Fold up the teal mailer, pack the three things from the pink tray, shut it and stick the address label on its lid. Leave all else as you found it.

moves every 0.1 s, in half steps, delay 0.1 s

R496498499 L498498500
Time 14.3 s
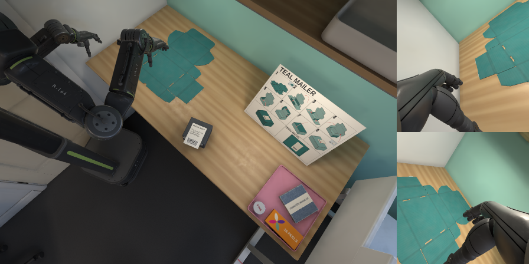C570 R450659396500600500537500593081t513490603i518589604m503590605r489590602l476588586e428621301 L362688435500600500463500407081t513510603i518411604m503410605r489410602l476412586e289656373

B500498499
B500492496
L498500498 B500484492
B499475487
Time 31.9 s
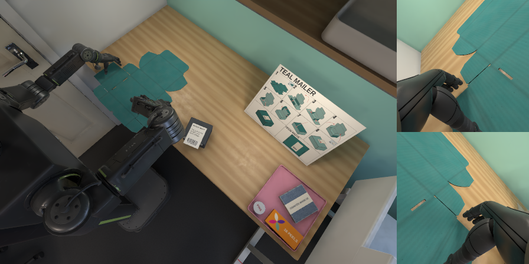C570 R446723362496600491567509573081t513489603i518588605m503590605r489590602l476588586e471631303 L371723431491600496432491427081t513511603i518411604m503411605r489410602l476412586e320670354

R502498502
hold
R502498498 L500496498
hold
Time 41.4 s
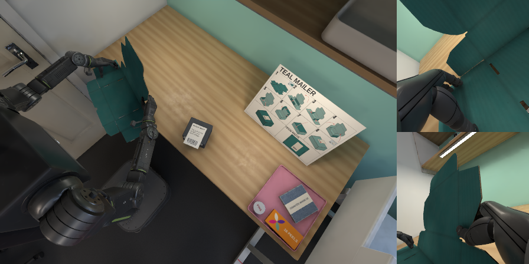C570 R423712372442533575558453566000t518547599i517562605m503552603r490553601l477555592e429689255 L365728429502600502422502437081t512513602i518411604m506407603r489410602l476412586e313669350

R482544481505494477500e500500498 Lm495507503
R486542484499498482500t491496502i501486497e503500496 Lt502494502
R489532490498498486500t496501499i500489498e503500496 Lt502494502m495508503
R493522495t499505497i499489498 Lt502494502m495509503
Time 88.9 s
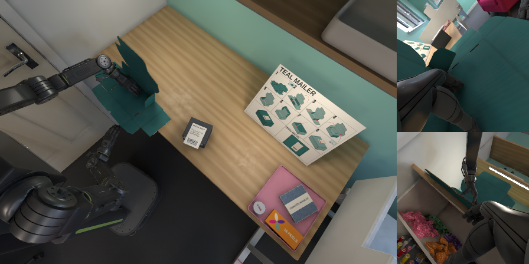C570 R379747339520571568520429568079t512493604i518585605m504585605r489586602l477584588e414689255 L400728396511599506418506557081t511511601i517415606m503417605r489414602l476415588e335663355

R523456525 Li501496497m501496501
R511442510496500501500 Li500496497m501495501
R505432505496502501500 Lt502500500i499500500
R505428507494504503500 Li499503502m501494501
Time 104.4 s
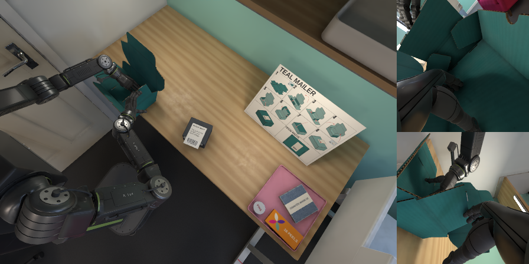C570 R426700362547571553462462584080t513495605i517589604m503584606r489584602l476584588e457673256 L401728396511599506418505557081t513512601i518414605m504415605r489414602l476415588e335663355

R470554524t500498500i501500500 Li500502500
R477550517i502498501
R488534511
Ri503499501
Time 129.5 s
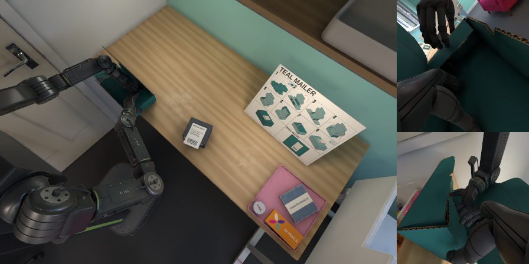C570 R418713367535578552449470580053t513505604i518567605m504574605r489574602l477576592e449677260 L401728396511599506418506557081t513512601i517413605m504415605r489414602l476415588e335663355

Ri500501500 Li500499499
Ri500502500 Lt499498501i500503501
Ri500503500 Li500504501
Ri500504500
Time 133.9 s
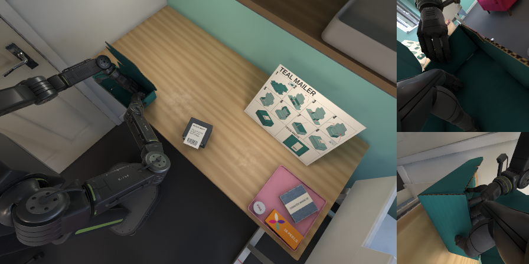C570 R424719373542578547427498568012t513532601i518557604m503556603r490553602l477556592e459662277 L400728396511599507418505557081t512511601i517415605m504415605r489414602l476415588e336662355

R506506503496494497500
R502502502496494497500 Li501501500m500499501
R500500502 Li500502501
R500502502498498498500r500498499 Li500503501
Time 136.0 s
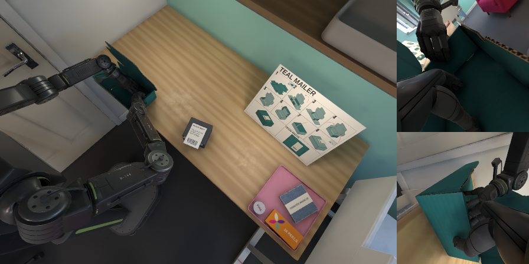C570 R424719374533580550424491565017t514528602i518559604m503556604r490553602l477556592e461660277 L400728396511599506418506558081t512511601i518415605m503414605r489414602l476415588e336662355

R507524511501500518500t500510498i499495500m500498500 Lt501500500
R505522509500500512500t502526490i499487497m500494498r500498500 Lt501501500m498499501
R503518506t505537480i499481494m500490497r500496499 Lt501500500
R501514504499500504500r500495499
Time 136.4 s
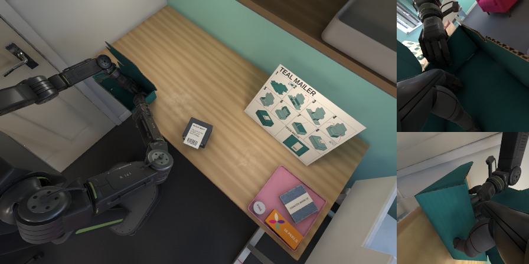C570 R425722375524583551425482564017t513527603i517557604m503556604r490555602l476557592e461659277 L401728396511599506418506558081t513512600i518415605m502414605r489414602l476415588e336662355

R501514506m501490497r501494498l500499500
Ri500482494 Lt502499501m500499501
R501514506r501495499 Lt501500501
Lt502499501
R501514504 Lm501500501
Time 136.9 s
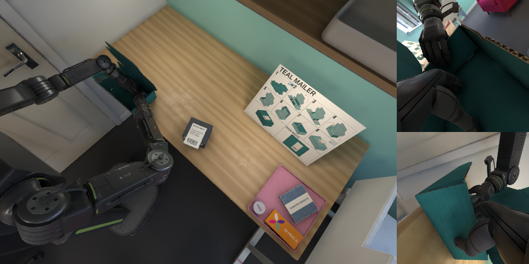C570 R425722375522583551425481564015t512529603i518557604m504556604r490555602l476556592e461659277 L401728396511599506418505557081t512512601i518415605m502414605r489414602l476415588e336662355

hold
Li499501500
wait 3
R499510504491498505500t503519492i499490497m500495498r500497499 Lm501500501
R497504504486496510500t500500501i500499500m500499500r500499500
R495502503477494517500t500499500i501500500m500500501r500501500
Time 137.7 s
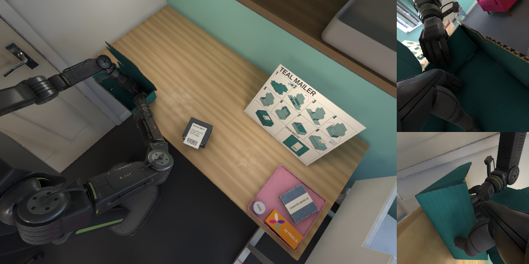C570 R425722375522583551425481564015t512529603i518557604m504557604r490556602l476556592e461659278 L401728396511599506418505557081t513512601i517415605m502414605r489414602l476415588e336662355

R492502501473492522500t500501500i501500500m501500500r500501500
R492506499470492524500m500500499r501500500 Lm501501501
R498506498470494524500t503507499i499498500m500499500r500497500l500499500
R508504501477498517500t507527491i499489498m500494499e459396591 Li501501500
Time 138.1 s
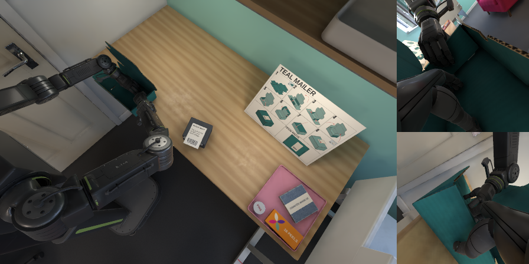C570 R423722375510591540425480563023t509522604i519558605m504557605r490556602l476556592e463645289 L401728396511599506418505557081t514512601i517415605m504414605r489414602l476415588e335662355

R512500504484500510500t510542478i498481493m500490497r500495498 Lt500498500m500501501
R508500501t510544473i499479492m500488496r500493498 Lt499498500
Ri499478491m500487495r500492497 Li500502501m500502501
Rt509541474r500493498l501499500
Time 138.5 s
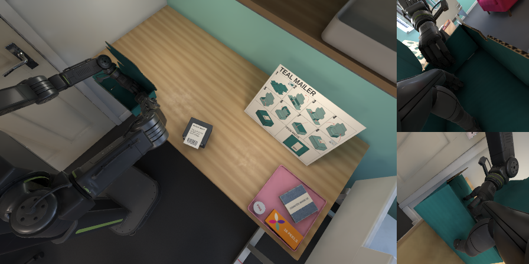C570 R423723374502595531425481563017t510526604i518556605m504556605r490555602l476555592e458631300 L401728396511599506418505557081t513512600i518415605m504414605r489414602l476415588e335663355

Re500502498 Lt499501500i500504501
R502500500 Lt499499501i500504501m500502502
Lt499501500
Rl500497499 Lt499498501m500502502
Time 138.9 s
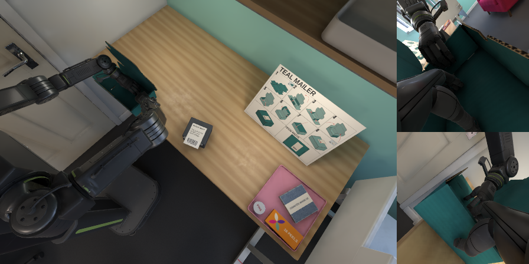C570 R424723374502595531425481563017t511527604i519556605m504556605r490555602l477555592e458631300 L401728396511599506418506557081t513512600i517415605m504414605r489414602l476415588e335663355

R502498500 Lt499499500
R502496500 Lm499503501
R502494500
R502492500 Lt499500500
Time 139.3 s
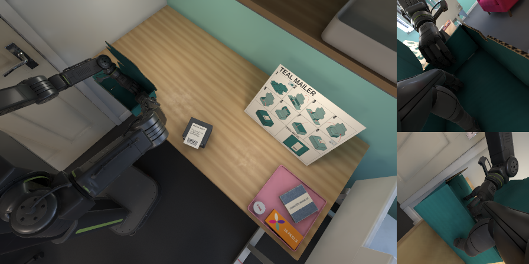C570 R424723374502595530425481563016t511527604i519556605m504556605r490555602l477554591e459631300 L401728396511599506418506557081t513512600i517416606m504414605r489414602l476415588e335663355

R502490500 Lt499499501
R502488500 Lt498501500
Rr501493498 Lt499498501
R498488500t508541473i497480491m500488496 Lt498498501i501503501
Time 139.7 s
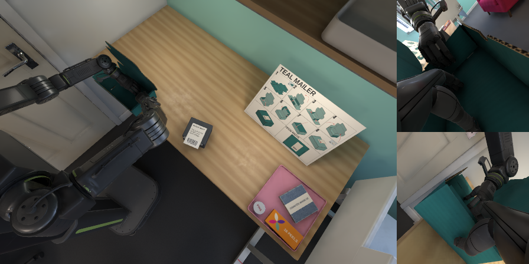C570 R424723374502595530425481564011t511529603i519552604m504553604r490553602l477553591e459631300 L401728396511599506418506557081t513512600i517416606m503414605r489414602l476415588e335663355

Ri498482493r500494498l500498500
Rt506535477i496484493r500494498l499496500 Lt499498501
Rt506536476
Ri491484492l500496499 Lt499497501
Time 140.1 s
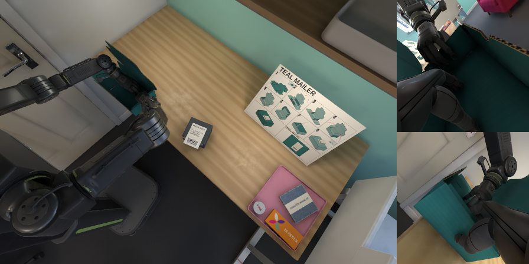C570 R425722374502595530425481564003t513533602i525547603m503549604r490551601l477553591e459630300 L401728396511599506418506557081t512513600i517417606m503415605r489414602l476415588e335663355

Rr501494498l501495499 Li502501501
R496496501500500500500 Lm500503502
R496500499t505535477
R496506499498500498500 Lt499498501i501500500
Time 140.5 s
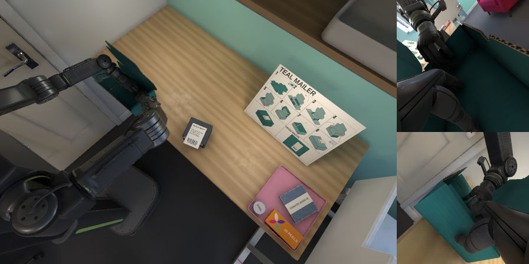C570 R425722374502595530425481564003t513533603i523548604m503549604r490551601l477552592e459630300 L401728396511599506418506557081t512512600i518417606m503414605r489414602l476415588e335663355

R496514497496500497500e494512501 Li501499500
R498520498496500497500t502520491i495490495m500496498r500497499l501498500e489514505 Li501498499
R498522498496500497500t501500500i500500501m500500501r500501500l500501500 Li501497499m500503501
R498524498t501499500i501501500m500501500
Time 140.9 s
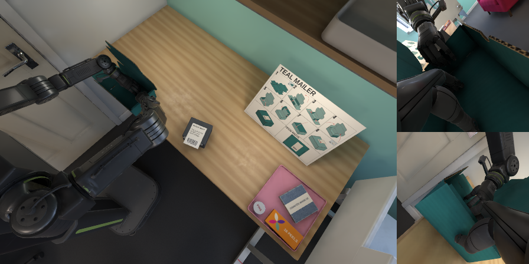C570 R424722374503596529425483564004t512533603i523548604m503549604r490550601l477552592e459630300 L401728396511599506418506557081t511513600i518417606m503415606r489414602l476415588e335663355

R498526498t501498500i502501500m500502500r500502500l500502500 Li501496499
Ri501501499 Lm501503501
R498510498t501500500i500501500l500502500 Lt500498501i502496499
Rt501498500i498502500r500499500l500501500 Li501496499
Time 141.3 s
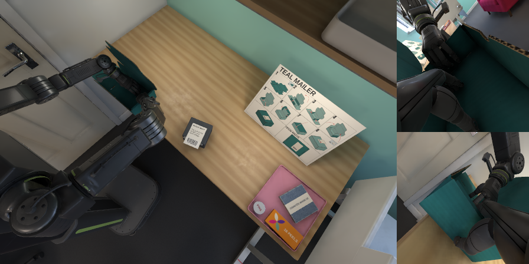C570 R424726374504596528425484564009t512530603i524550604m503551604r490552601l477554592e457632301 L401728396511599506418506557081t512512600i518415606m503414605r489414602l476415588e335663355

R500502500t500499501i493502501m500501501r499497501l500496500
Rt501506499i493498500m500499500r499496501l500495500
Rt501514495i495494498m501497499r499501500l499500500 Lt501498501i500499499m501504502
Rt502518493i498491497m501495498r500496499l500498499
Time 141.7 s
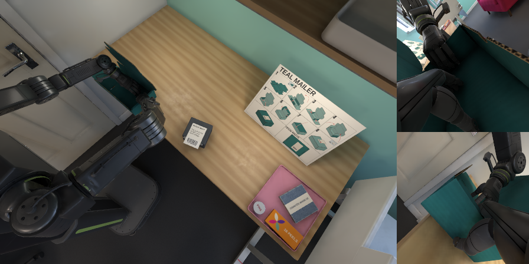C570 R424726374504596528425484564011t513529604i519552605m503552605r490551603l477552592e457633301 L401728396511599506418506557081t512513601i519412605m503414605r489414602l476415588e335663355

Rt501512495i500495498m500498499 Li500501500
R498500500502500498500t501507498i500497500r501498499 Li500500499
R500500502507502493500t500506498i500498500m500499500r500498499l500499500 Li500499499
R500500502514504488500t500504499i500499500 Li499499498
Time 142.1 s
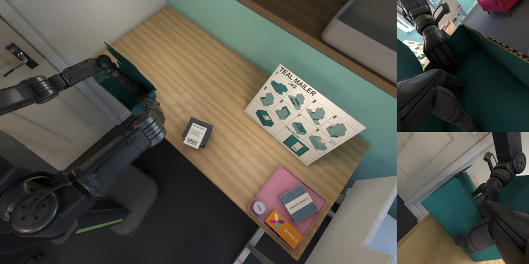C570 R424726374504596528425485564006t513531603i518549604m503550604r489550602l477552591e457633301 L401728396511599506418506557081t512513601i518414605m503415605r489414602l476415588e335663355

R499500504521504479500t500502500i500501500m500500501r500499500
R503498508528506474500t500501500m500501501e524606415 Li499498498
R509498511533506468500t500501500i500502501 Lt500497501i500499500
R514498512533508468500t499502500m500501500 Li500502502
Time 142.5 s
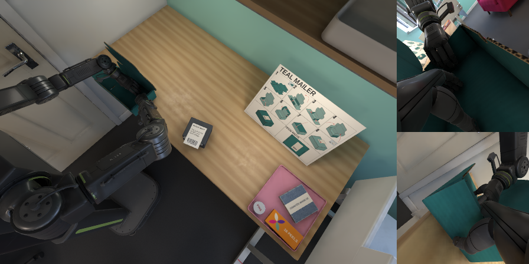C570 R424726374514592537424486564009t514528604i518550604m503550605r489550602l477552592e461643292 L401728396511599506418506557081t512513601i517414604m503415605r489414602l476415588e335663355

R515500510528508472500t499502500i500502501m500501500 Li500502502
R511502506521506479500t499502499i500501500 Li500502501
R508510503t499501499
R506518501507502493500
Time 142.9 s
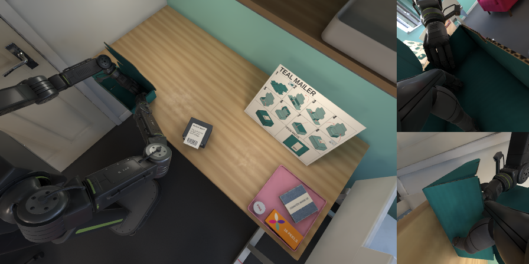C570 R426725376529582549425488564011t514528605i518552605m503552605r490550602l477552592e460657281 L401728396511599506418506557081t512512601i517414605m503414605r489414602l476415588e335663355

R504522501505500497500t499500500i500501500
R504524501 Li500502501
Rt500503500i500499500 Lt501498501
R506522499 Lm502505502
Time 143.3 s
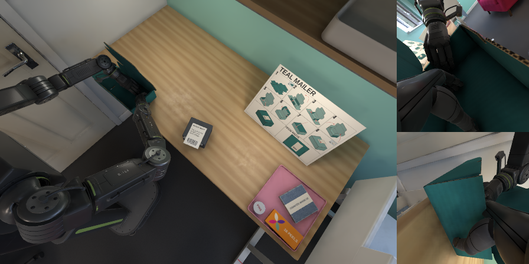C570 R426725377531580551425488565013t513527604i518552605m503552605r490550602l477552592e459659280 L401728396511599506418506557081t511512601i517414605m502414605r489414602l476415588e336662355

hold
Rm500499500 Lt502498501
Rt501502499 Li501501500m503505501
Rt501501500
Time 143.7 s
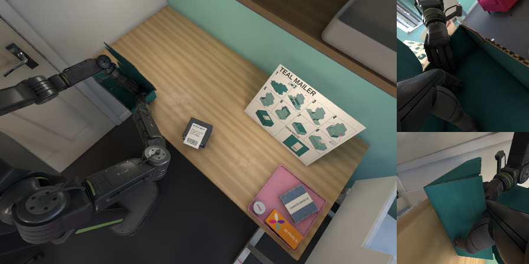C570 R426725377530581550425488565011t512528604i518551605m503551605r490550602l477552592e459659281 L401728396511599506418506557081t511512601i517415605m502414605r489414602l476415588e336662355

Ri500501500
Rm500501500 Lt502498501i500502500
L494498497
L486466498
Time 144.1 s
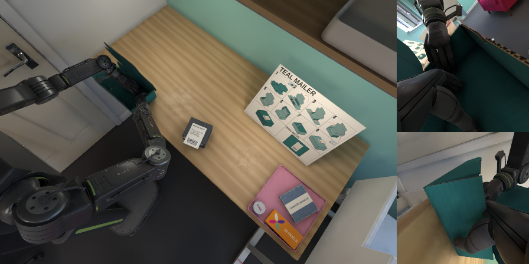C570 R426725377530581550425488565011t512528605i518552605m503551605r490550602l477552592e459659281 L401728396511599506418506557081t512512601i518415605m503414605r489414602l476415588e336662355

Rt500501499 L480442497499498504500m503505501e436500511
L478428499498492502500t501498502i500499500m501500500e429494516
L476436499494482501500t500497503m498497499
L478446501490470501500m498496499
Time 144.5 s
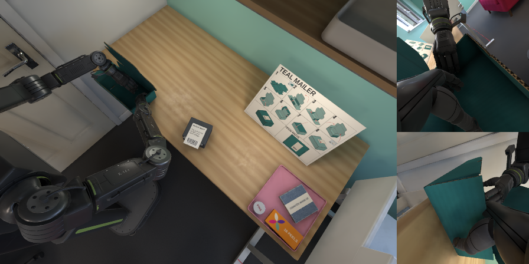C570 R426725377530581550425487565012t512527604i518552605m503552605r490550602l477552592e460659280 L398720396509599507416504555080t513509604i518416605m506418606r489414602l476415588e327663356

L479454503488460500500t499498500m498497499
Rt501502500i500499500m500499500 L481462505488454498500
Rt501503500 L483468506488452498500
L483474508488452496500
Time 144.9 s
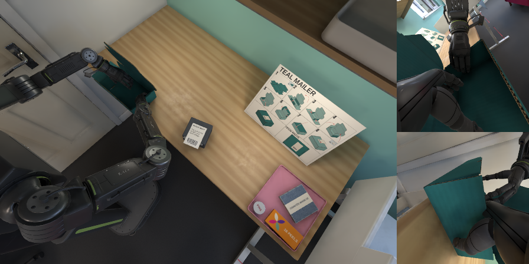C570 R426725377530581550425487565012t512527604i518552605m503551605r490550602l477552592e460659280 L394712396508600503406507534079t513506604i518415605m503415605r489414602l476415588e317663356

L485476508489452494500t500498500i500502500m500501500r500504500l500503502
L486478510489452490500t500487502i500507501m500504500
Rt500501499 L488480511492454487500t500496500i500502500m500502500r500502500l500501501
L488482512492454485500t500491501i500504501m500503500r500501500l500501500
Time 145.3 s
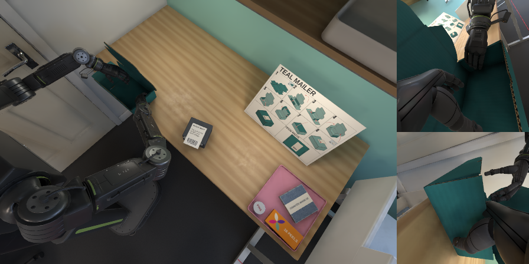C570 R426725377530581550425487565011t513528605i518551605m504551605r490550602l477552592e460659280 L391708398511599499401511507070t513501605i518419606m503417605r489418602l476418589e310665354

Rt500501500 L488486511494456483500t501481500i500510501m500506501r500501500
L490486511497456481500t500503500i500500499m500502500
L490488511499456478500i500497499
Ri500501500 L492488511501456476500
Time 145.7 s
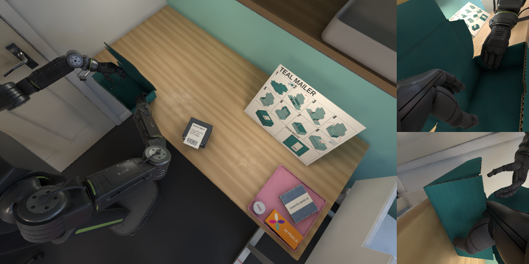C570 R426725377530581550425487565011t512527605i518551605m504551605r490550602l477552592e460659280 L390705400521598500404521481057t513492606i518424606m503421606r490419602l477421590e303667350

L492490513503456476500t500506499m500499500
L494490513505458477500
L496490514506458475500
L498490512508458475500
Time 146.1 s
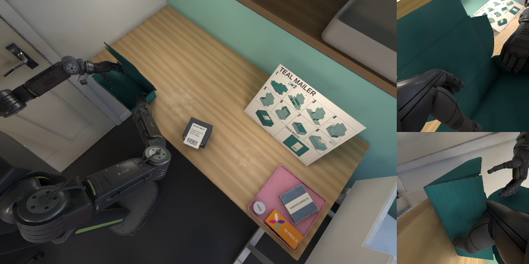C570 R426725377530581550425487565012t512527605i518552605m504551605r490550602l477552592e460659280 L389703402533594509415534459070t513502605i518419605m503419605r489419602l477421590e298670344

L500492512509460477500
L502494514511466481500
L504496515510472485500
L506498515508480489500
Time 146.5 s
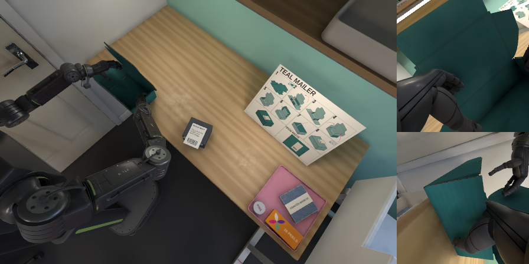C570 R426725377530581550425487565011t512527605i518552605m504551605r490550602l477552592e460659280 L389701405542588521431546444070t513502605i518419605m503419605r489419602l477421590e299677335

L514500518
L523502525
L532502533
L537502537
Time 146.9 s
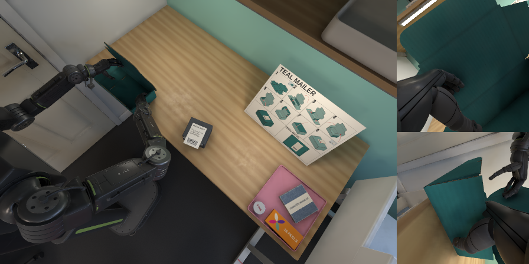C570 R426725377530581550425487565011t512527605i518552605m504551605r490550602l477552592e459659280 L391701408544586526437550441070t513502605i518419605m503419605r489419602l477421590e303680332

L535502537
L530502530m500499500
R506518501t500501499m500501500l500501500 L521502521
R506514501t500499499i500501500m500502500r500502500l500502500 Lm500498500
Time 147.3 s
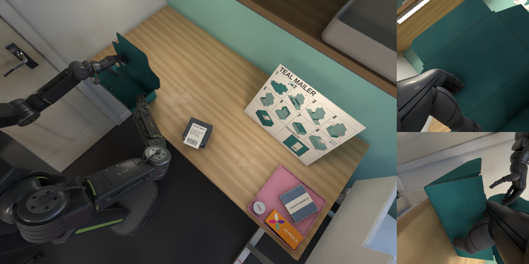C570 R426725377530581550425488565012t512527605i518552605m504551605r490550602l477551592e459659280 L396701414544586526437550441070t513502605i518419605m504420605r490420602l477421590e309678337

R506506501t500496500i500504500m500505500r500506500l500506500 Lr500498500
R506498501503500494500t500494500i500506500m500506500r500508500l500508500 L502502500r500497500
R506490501499498494500m500505500 L485502492
R506486501491498493500r500504500 L459500478m499498500r499498500
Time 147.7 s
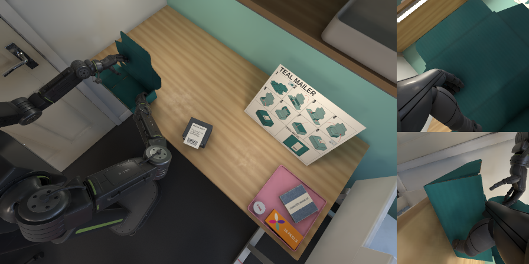C570 R427725377531581550425489565021t512523604i518556605m503556605r490556602l477558592e460659280 L397702415544586526437550441070t513502605i518419605m504419605r490419602l477421590e310678338

R504484499485498492500 L440498469m500499500
R505484497483498492500 L432498464m500501500r500501500
R507488491485500492500 L448498467m500501500
R516492484 L474500472500502500500l500498499
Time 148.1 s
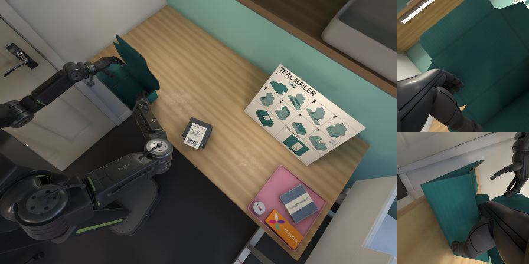C570 R428723377534583544424497565025t512521604i518558605m503558605r490559602l477560592e462653284 L388702411543586527437550440071t513502605i518419605m503419605r489418602l477420590e302678334

R528496474 L504500472500504500500
R539498465 L525500469498508500500
R549500454 L538498461498510500500
R556500447 L545498456498512498500
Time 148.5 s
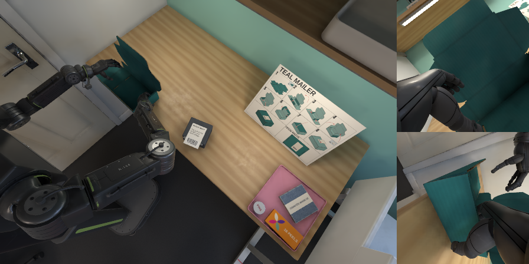C570 R432722373536584541424500565025t512521604i518558605m503558605r490559602l477560592e465650283 L388702406544586525436550442071t513502605i518419605m503419605r490419602l477421590e298678332

R561500442 L549498452498512498500
R561500440 L551498451498512498500
R558500444 L551500453498512498500
R554500449 L546500458498512498500
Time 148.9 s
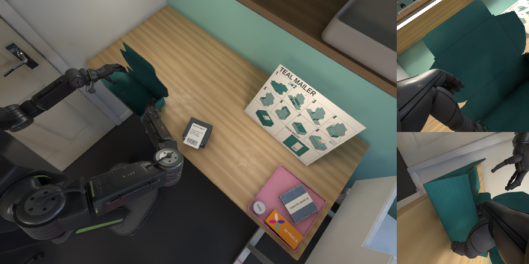C570 R442722364536584541424500565025t512521604i518558605m503558605r490559602l477560592e472648274 L396702399547586521432550446071t513502605i518419605m503419605r490419602l477421590e301680331

R544500458 L539500463498510498500
R533500466 L528498472500508500500
R521500479 L517498480
hold
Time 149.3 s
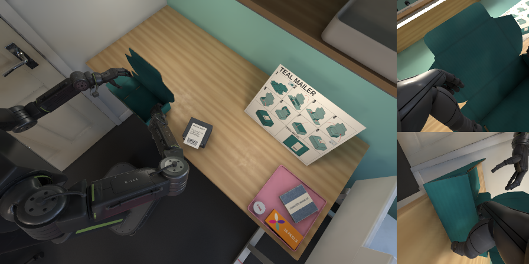C570 R449722357536584541424500565025t512521604i518558605m503558605r490559602l477560592e476645267 L402702393548586518430550449071t513502605i518419605m503419605r490419602l477421590e305681330

R503500494
L500500498
hold
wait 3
R498498498
